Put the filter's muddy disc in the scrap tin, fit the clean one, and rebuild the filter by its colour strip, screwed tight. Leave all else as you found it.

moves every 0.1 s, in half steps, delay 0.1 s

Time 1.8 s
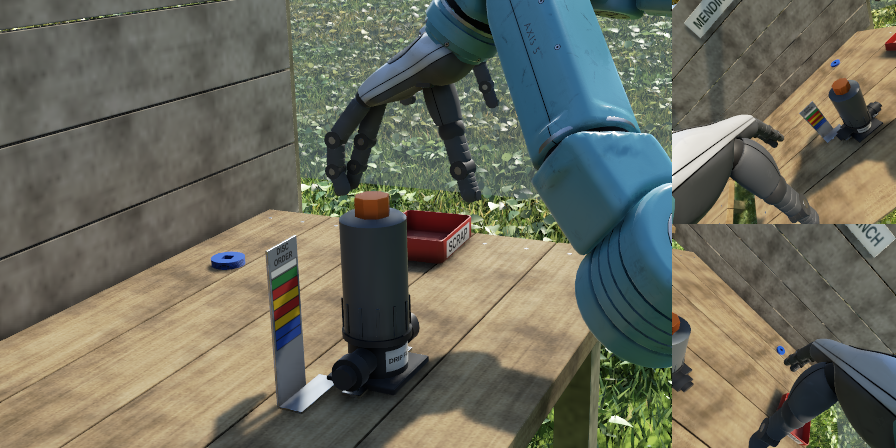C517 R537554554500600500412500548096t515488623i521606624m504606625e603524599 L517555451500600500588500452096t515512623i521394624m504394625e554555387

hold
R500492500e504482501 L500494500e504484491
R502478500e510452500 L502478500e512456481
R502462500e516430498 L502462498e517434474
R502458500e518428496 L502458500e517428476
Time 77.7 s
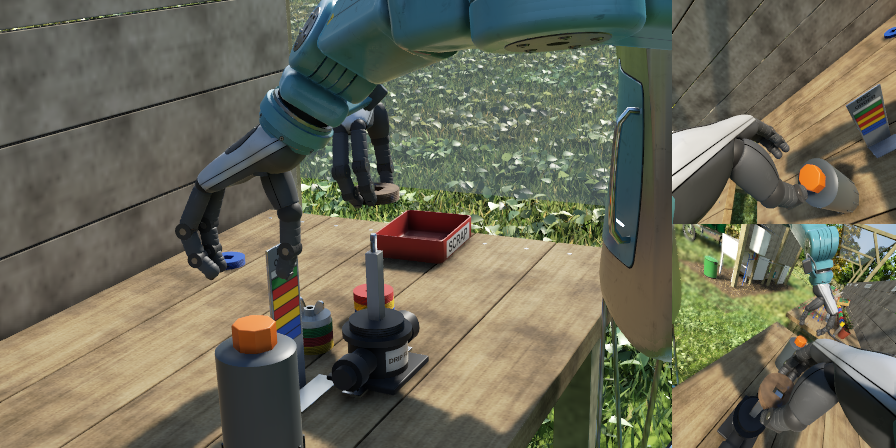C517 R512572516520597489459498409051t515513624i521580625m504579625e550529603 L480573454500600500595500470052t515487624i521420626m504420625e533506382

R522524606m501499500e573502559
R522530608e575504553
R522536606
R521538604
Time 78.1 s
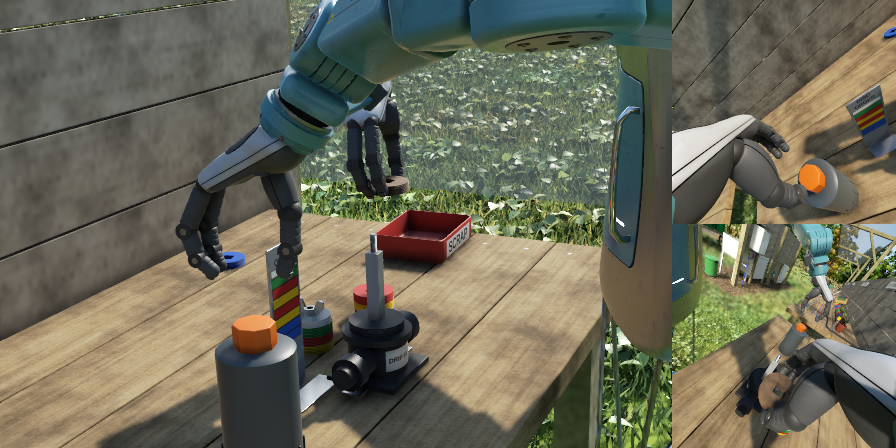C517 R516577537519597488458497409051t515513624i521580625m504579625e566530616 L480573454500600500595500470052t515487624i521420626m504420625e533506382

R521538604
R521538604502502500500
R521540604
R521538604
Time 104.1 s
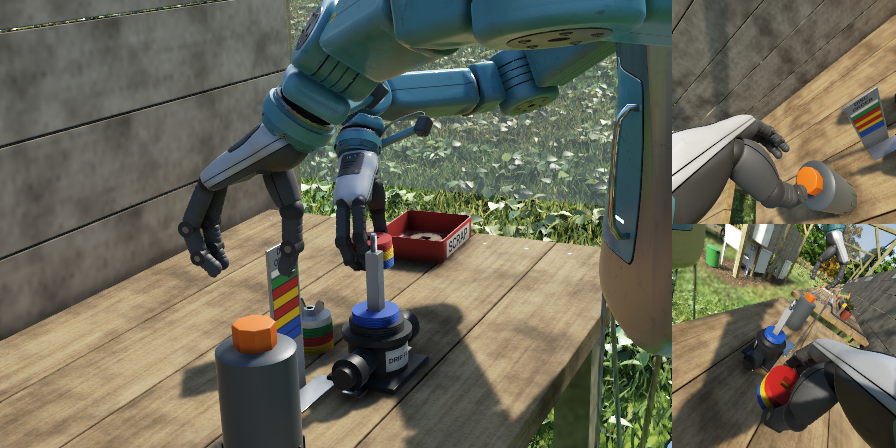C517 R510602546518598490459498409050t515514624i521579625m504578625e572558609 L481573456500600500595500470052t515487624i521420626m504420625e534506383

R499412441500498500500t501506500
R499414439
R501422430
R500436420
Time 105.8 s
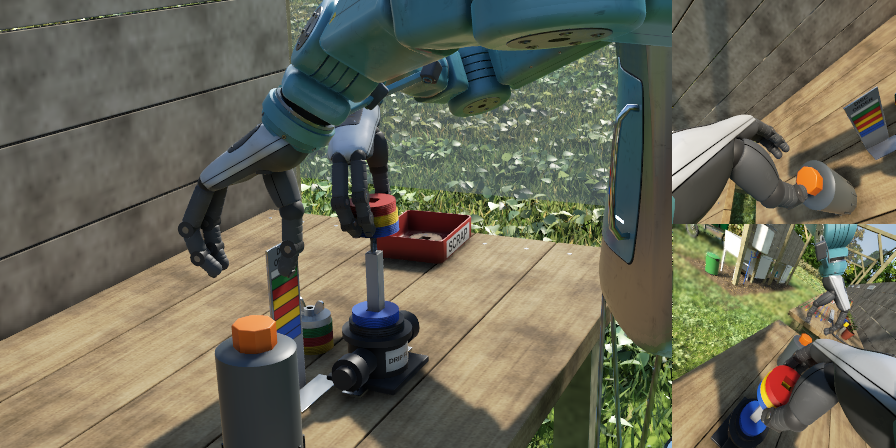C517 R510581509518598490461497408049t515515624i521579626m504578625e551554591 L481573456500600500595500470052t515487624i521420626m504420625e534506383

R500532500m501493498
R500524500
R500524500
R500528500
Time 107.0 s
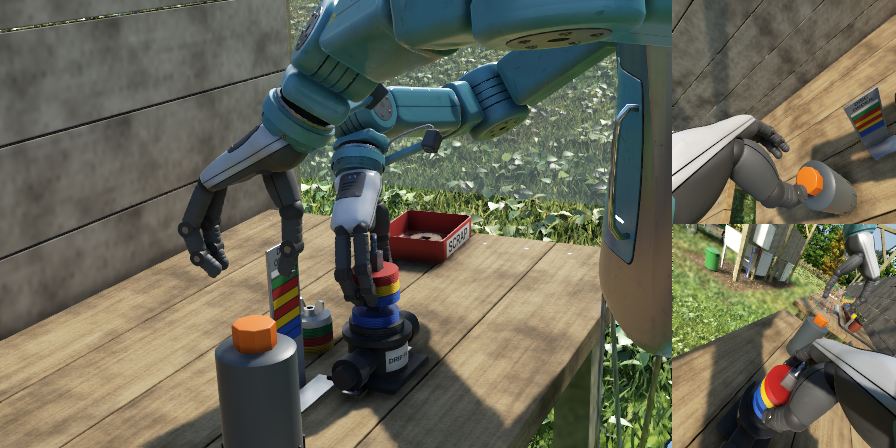C517 R510602509518598489461497408049t514515624i522578625m504578625e556563590 L481573456500600500595500470052t515487624i521420626m504420625e534506383

R502514500t501505500i500497500m500498500
Rt500499500i500501500m500501500
Rt499499500i500501500
Rt500498500i500502500m500502500
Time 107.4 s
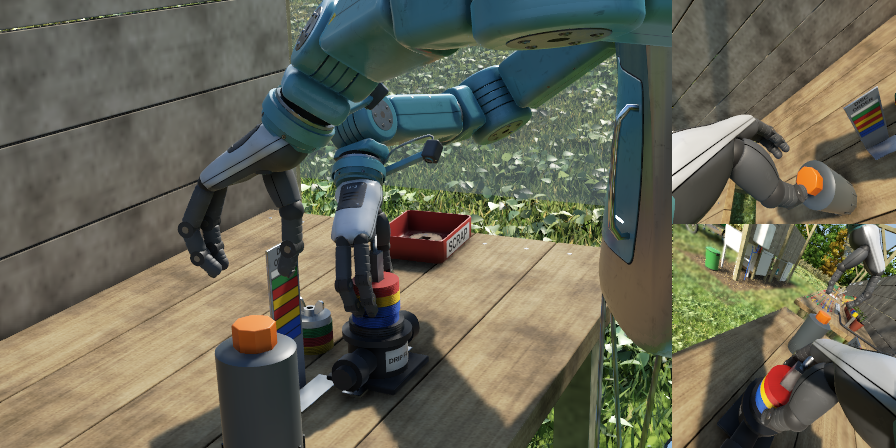C517 R510604509518598489461497408052t514513624i521580626m504579625e557564590 L481573456500600500595500470052t515487624i521420626m504420625e534506383

Rt500498500i500502500m500502500
Rt500497500i500504500m500504500
Ri500503500
R500500500m500502500
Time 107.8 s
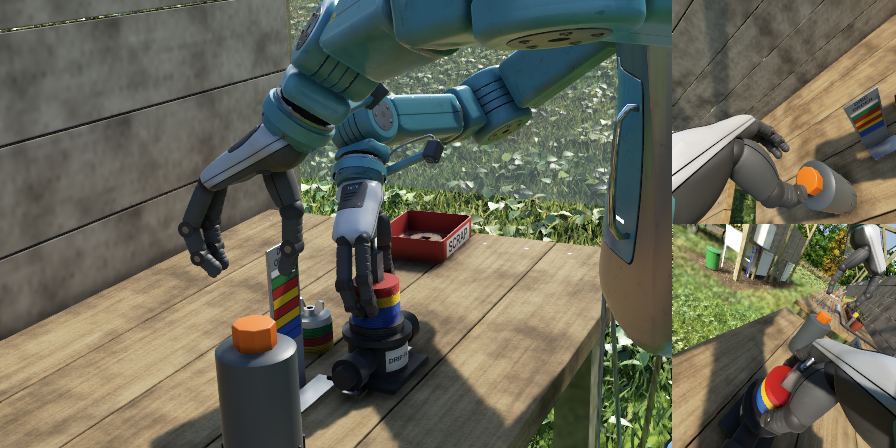C517 R511604509518598490461497408057t514511624i521583626m504582625e557564590 L481573456500600500595500470052t515487624i521420626m504420625e534506383

Rt501499500
Rt501500500
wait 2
R500478500t500495500i500505500m500505500
R500452500
R500424500
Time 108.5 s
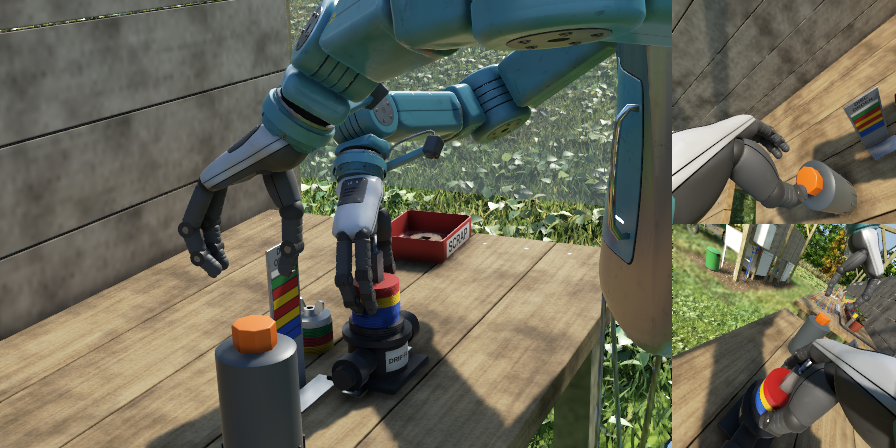C517 R511601509518598489461497408063t515508624i521586626m504586625e557564590 L481573456500600500595500470052t515487624i521420626m504420625e534506383

R500408500
R498400500
R495408503e470452505
R483432514502500500500
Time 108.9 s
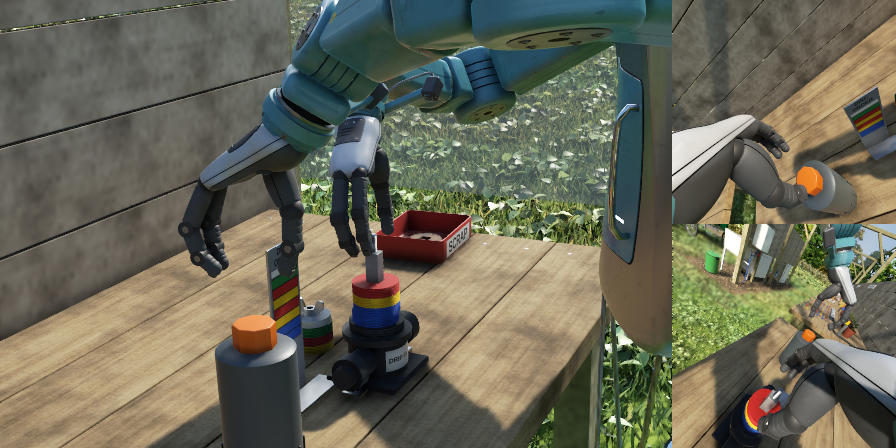C517 R510582509517598490461497408068t515505624i521589626m504588625e552557591 L481573456500600500595500470052t515487624i521420626m504420625e534506383

R471460527503500503500
R459486538503500505500
R450504544504502507500
R444528550504502509500
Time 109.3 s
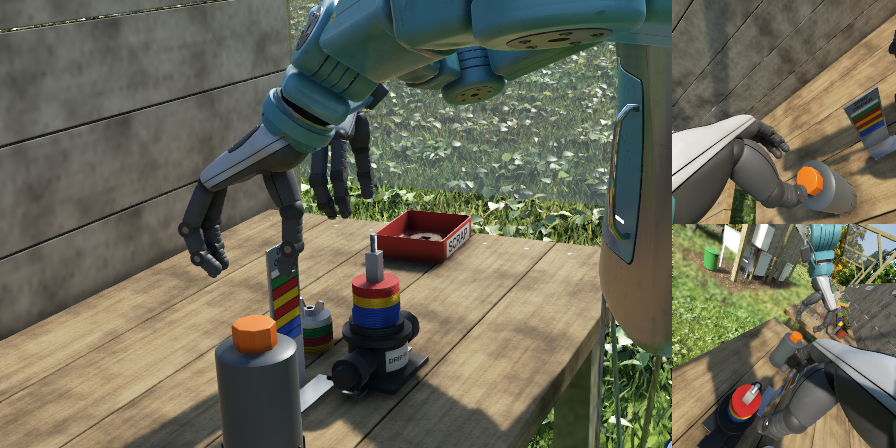C517 R504575515515599492461498408068t515505624i521589626m504588625e549550593 L481573456500600500595500470052t515487624i521420626m504420625e534506383

R440550552505502511500
R447572547505500513500
R455584539507500513500
R462590533507502511500
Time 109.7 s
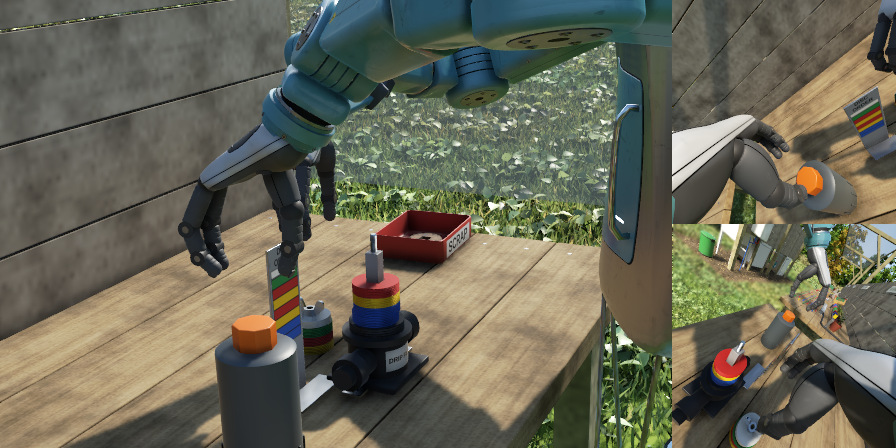C517 R492587525507600495460498408068t515505624i521589626m504588625e551552594 L481573456500600500595500470052t515487624i521420626m504420625e534506383

R468586530505502511500
R475572524504502509500
R481550517504500507500
R490526508
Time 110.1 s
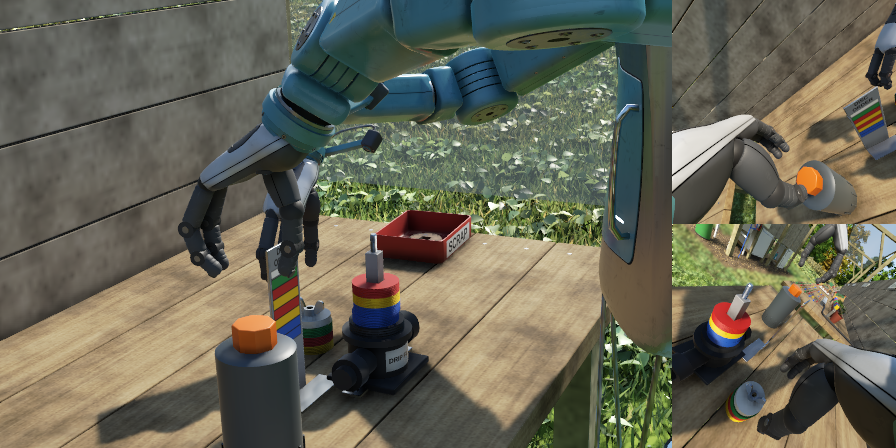C517 R485603531500600498459498409068t515505624i521589626m504588625e553557592 L481573456500600500595500470052t515487624i521420626m504420625e534506383

hold
hold
hold
R511514493
R522534489
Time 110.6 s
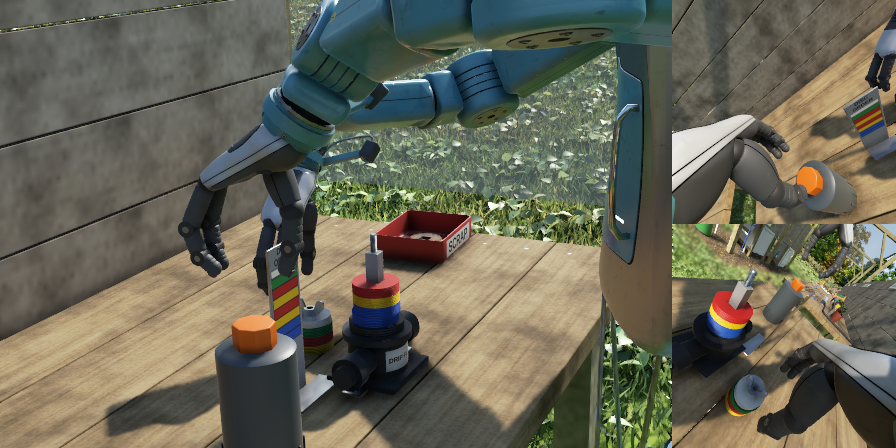C517 R484605532499600498460498409068t515505624i521589626m504588625e553558591 L481573456500600500595500470052t515487624i521420626m504420625e534506383

R526556488
R521566491
R511564493
R504554499
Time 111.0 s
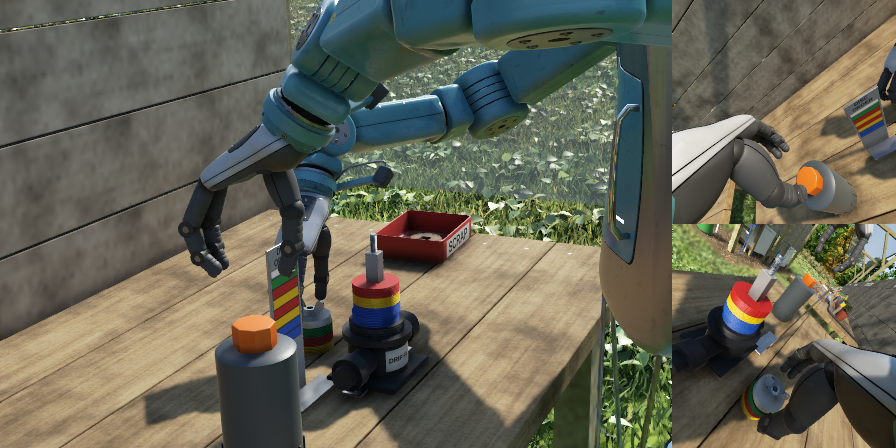C517 R489615529499600498459498409068t515505624i521589626m504588625e557563591 L481573456500600500595500470052t515487624i521420626m504420625e534506383

R502542500
R500530500
R500518500
hold
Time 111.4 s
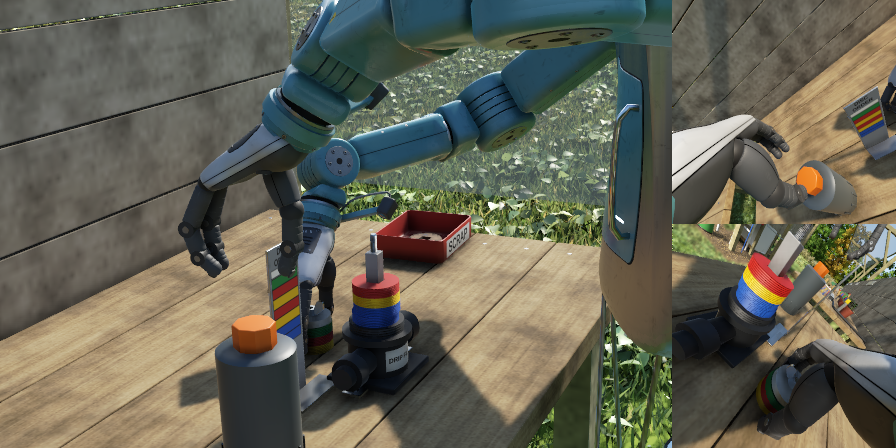C517 R489625529499600498460498409068t515505624i521589626m504588625e558566588 L481573456500600500595500470052t515487624i521420626m504420625e534506383

Rt501500500
Rt501504500i500498500m500497500
Rt501509500i500492500m500492500
Rt500513500i500489500m500488500
Rt500513500i500489500m500488500
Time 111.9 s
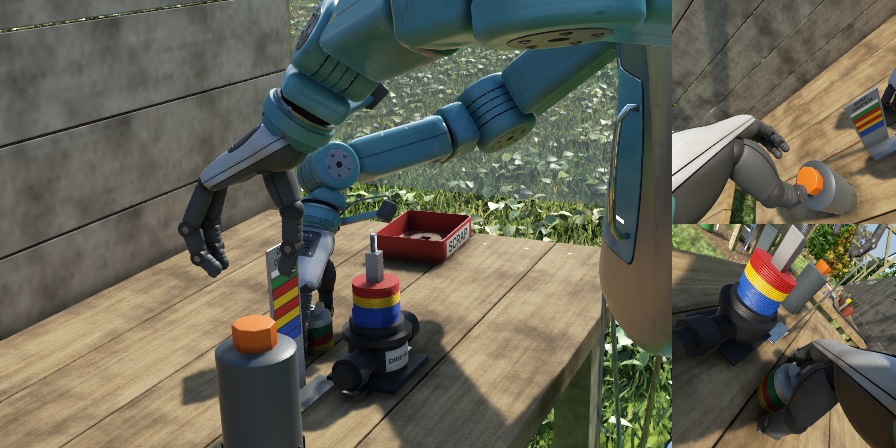C517 R489625529499600499459499409065t515506624i521586626m504585625e558566588 L481573456500600500595500470052t515487624i521420626m504420625e534506383

Rt500511500i500495500m500495500
Rt501500500i500499500m500501500
Rt500504500i500498500m500500499
Rt501508499i499495499m500498499
Rt501511499i499493499m500496499
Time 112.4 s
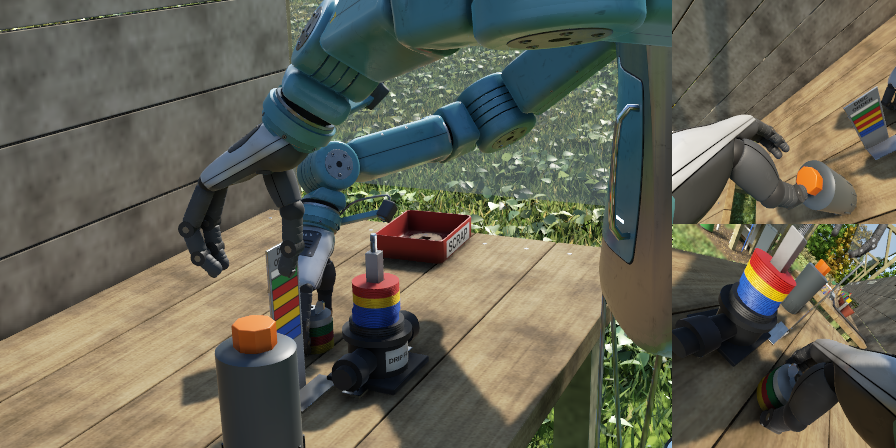C517 R489625529499600499460499409052t515512624i521579626m504578625e558566588 L481573456500600500595500470052t515487624i521420626m504420625e534506383

Rm500497500
Rt501512499i500493499m500496500
hold
Rt500512499
hold
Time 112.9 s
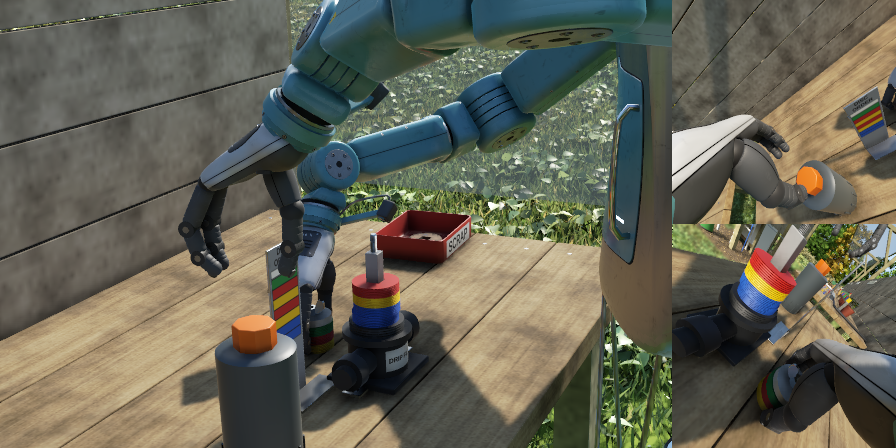C517 R489625529499600499460499409050t515512624i521577625m504576625e558566588 L481573456500600500595500470052t515487624i521420626m504420625e534506383

R500490500
R500466500e495484515
R500440498
R505426495
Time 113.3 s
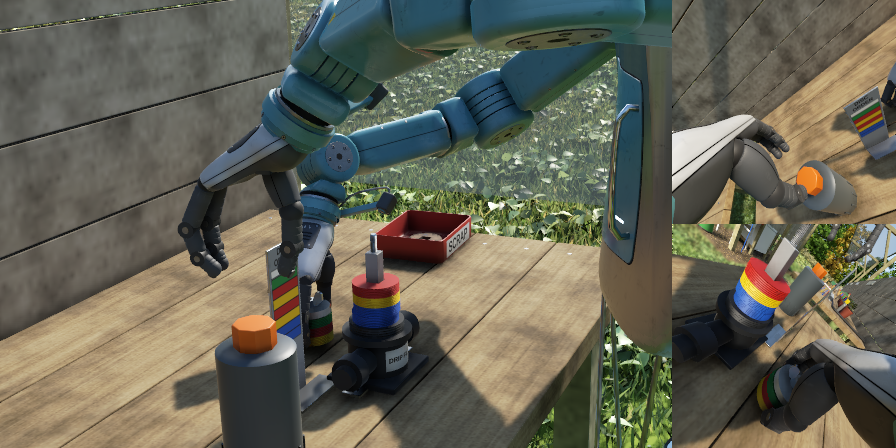C517 R489621529499600499459499409050t515513624i521577625m504577625e558565589 L481573456500600500595500470052t515487624i521420626m504420625e534506383

R510414490t501511499
R517404484
R522398479t501510499
R525396476
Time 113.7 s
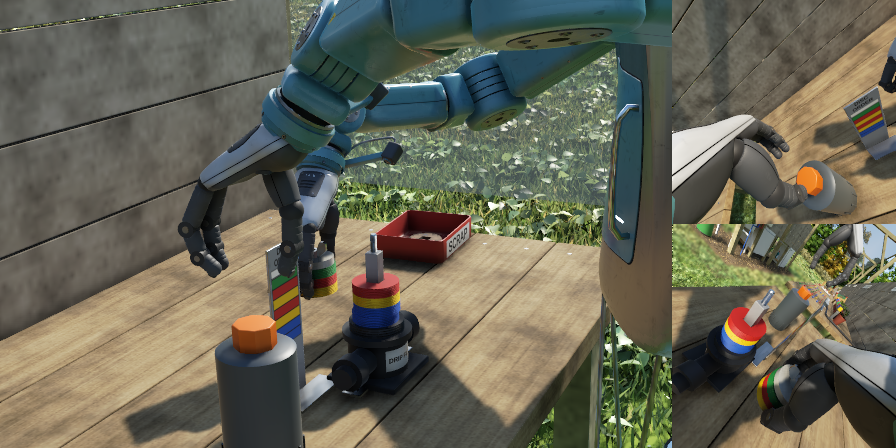C517 R492602527499600499459498409050t515512624i521577625m504577625e556560594 L481573456500600500595500470052t515487624i521420626m504420625e534506383

R526398471
R532402468
R542420458
R555444445
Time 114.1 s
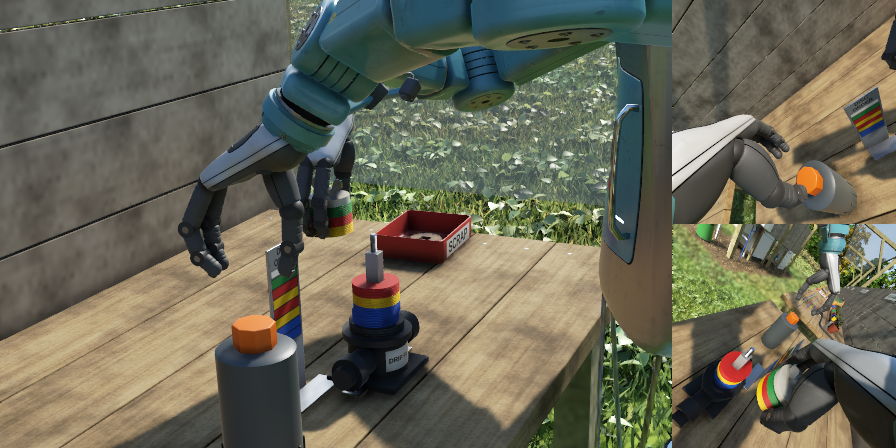C517 R498581521499600499459498409050t515512624i521577625m504576625e553553595 L481573456500600500595500470052t515487624i521420626m504420625e534506383

R559470442e487494487
R551492452e491500488
R532502468
R515502484
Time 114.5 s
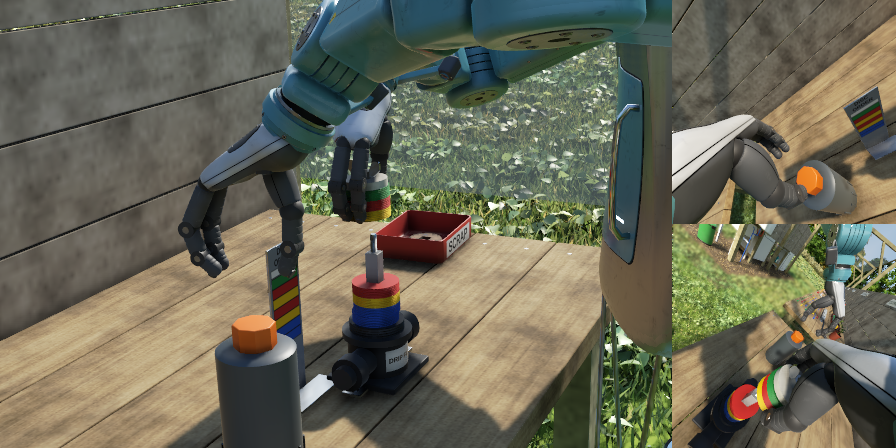C517 R509576510499600499459499409050t515512624i521577625m504576625e550551593 L481573456500600500595500470052t515487624i521420626m504420625e534506383

hold
hold
hold
R498518498
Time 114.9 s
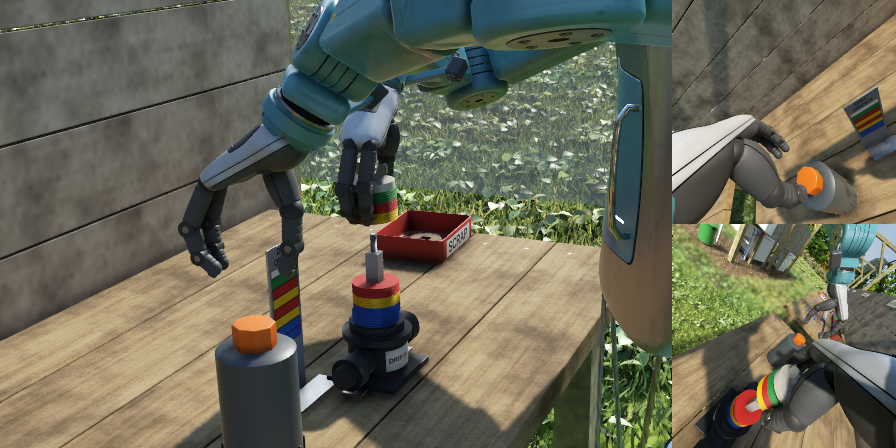C517 R510576509499600499459498409050t515512624i521577625m504576625e550552592 L481573456500600500595500470052t515487624i521420626m504420625e534506383

R497536497
R500544498
R500540500
R500534500
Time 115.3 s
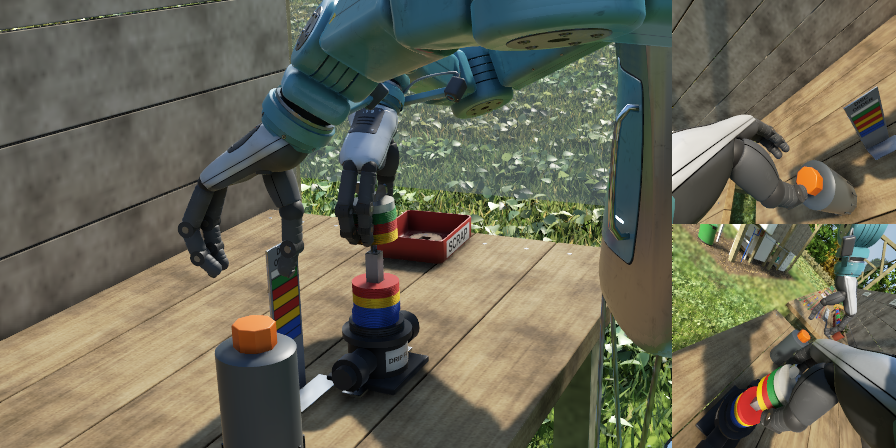C517 R510583508499600498460498409050t515512624i521577625m504576625e551555592 L481573456500600500595500470052t515487624i521420626m504420625e534506383

R500526500
R500520500
R500518500
R500516500
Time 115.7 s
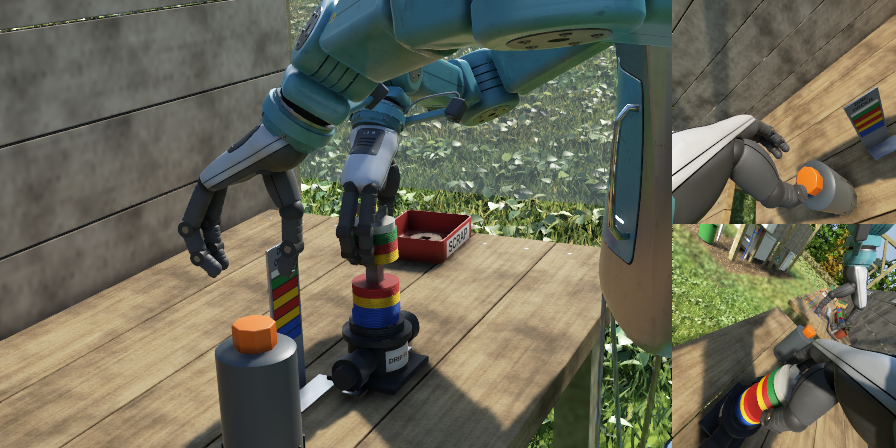C517 R510589508499600499460498409050t515512624i521577625m504576625e553558592 L481573456500600500595500470052t515487624i521420626m504420625e534506383

R500512500
hold
R500502500
hold
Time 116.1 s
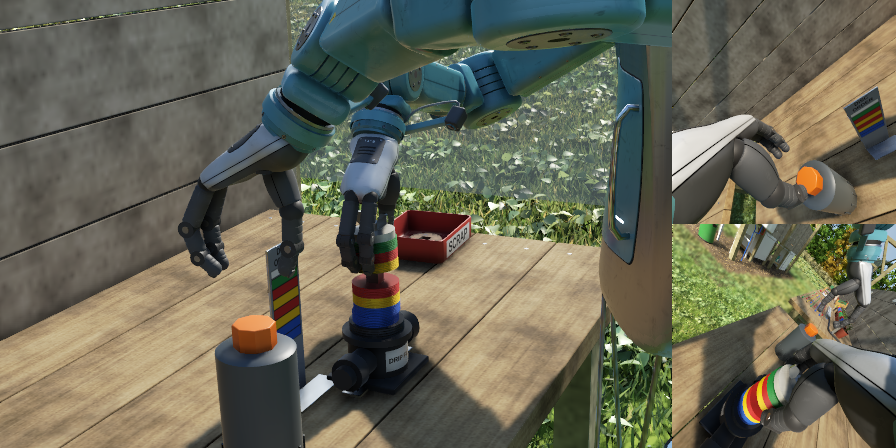C517 R510591508499600499459498409050t515512624i521577625m504576625e554559592 L481573456500600500595500470052t515487624i521420626m504420625e534506383

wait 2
R500504500t500512499
R500510500
R500514500m500496499
R500514500
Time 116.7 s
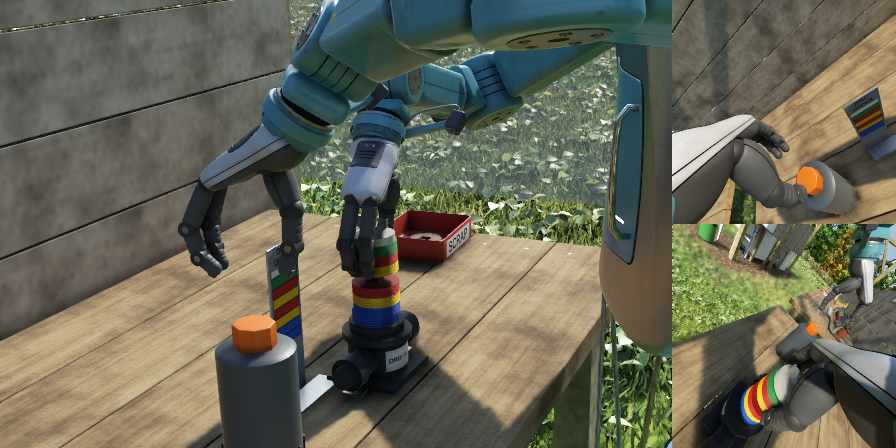C517 R510593508499600499460498409049t515513624i521577625m504577625e554559592 L481573456500600500595500470052t515487624i521420626m504420625e534506383

R500514500
R500514500t500509499i500495499m500497499
Rt500503500i500498500m500499500
Rt500499500i500501500m500501500
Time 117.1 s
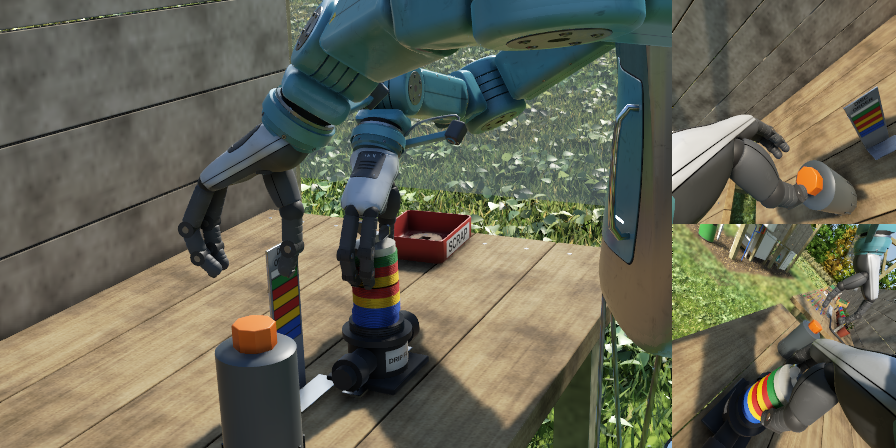C517 R510596508499600499459498409050t515512624i521578625m504577625e555560592 L481573456500600500595500470052t515487624i521420626m504420625e534506383

Rt500499500i500501500m500501500
R500500500t500498500i500502500m500502500
Rt500498500i500502500m500503500
Rt500496500i500504500m500504500
Rt500498500m500505500
Rt501500500i500503500
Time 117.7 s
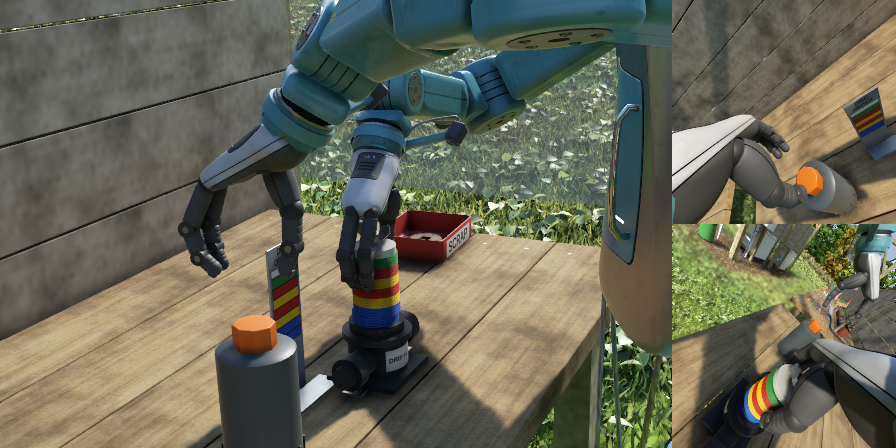C517 R510596508499600499459498409056t514509624i521581625m504580625e555561592 L481573456500600500595500470052t515487624i521420626m504420625e534506383

hold
hold
Rt500501500
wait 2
R500478500t500496500i500505500m501505500
R500456500502500500500
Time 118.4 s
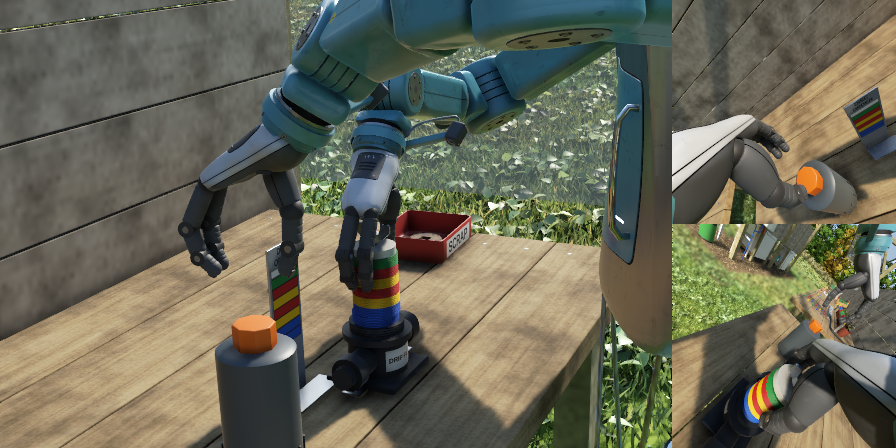C517 R510596508499600499459498409059t515509624i521584625m504584625e555561592 L481573456500600500595500470052t515487624i521420626m504420625e534506383

R499442496t500496500
R498442492502500500500m500502500
R498458482
R500480471
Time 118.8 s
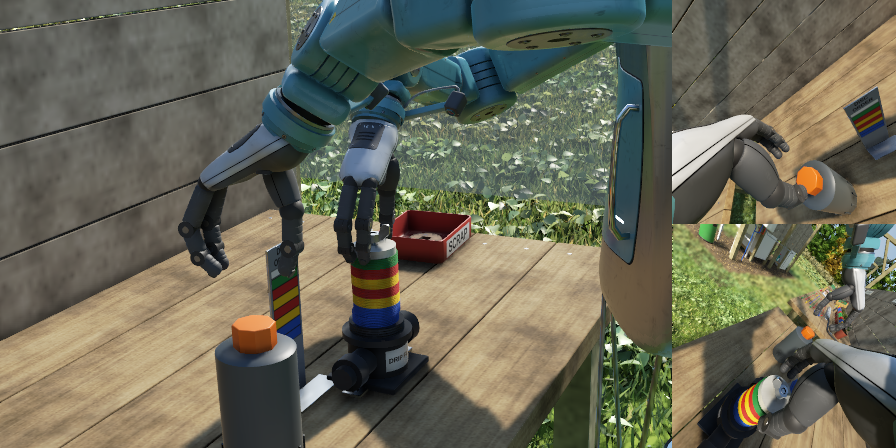C517 R510585508499600500459499409068t515505624i521588625m504588625e552556591 L481573456500600500595500470052t515487624i521420626m504420625e534506383

R504494464
R509498465
R507500466
R499500467
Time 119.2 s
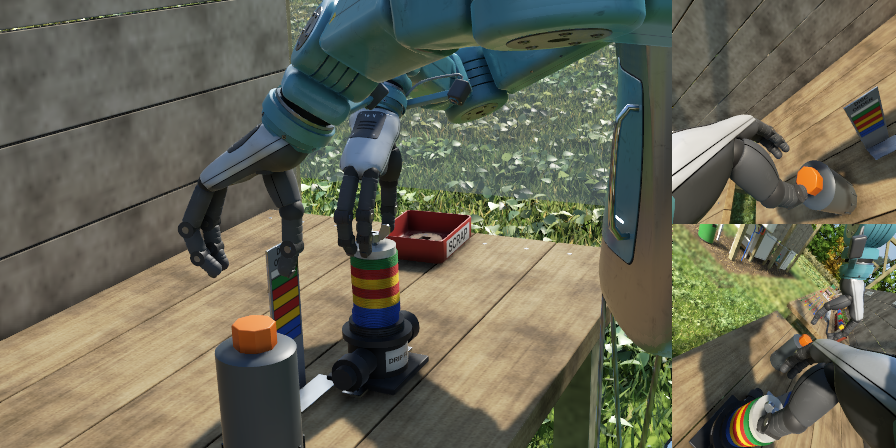C517 R511582501500600500459500409069t515505624i521588625m504589625e548555586 L481573456500600500595500470052t515487624i521420626m504420625e534506383

R488502472
R480500474
R471500482500500500500
R468500493t500504500
